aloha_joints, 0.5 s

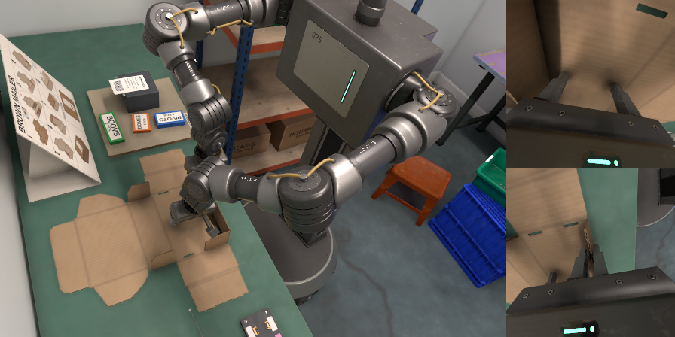R joints 91 6 -114 103 -67 -5 107, 442 -55 53, 0 0 -100, -98 19 0, 11. L joints 84 6 -113 77 -51 7 62, 527 0 17, -6 -29 -96, 98 -19 0, 80. Torso joints 774. Camera 859 498 973, -48 -44 -76, -79 59 16
[1.459, 0.108, -1.969, 1.352, -0.885, 0.124, 1.080, 0.73, 1.582, 0.099, -1.987, 1.793, -1.161, -0.079, 1.867, 0.10, 0.774]

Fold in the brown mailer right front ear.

[1.431, 0.096, -1.985, 1.319, -0.871, 0.123, 1.062, 0.73, 1.581, 0.100, -1.989, 1.784, -1.159, -0.076, 1.857, 0.17, 0.773]
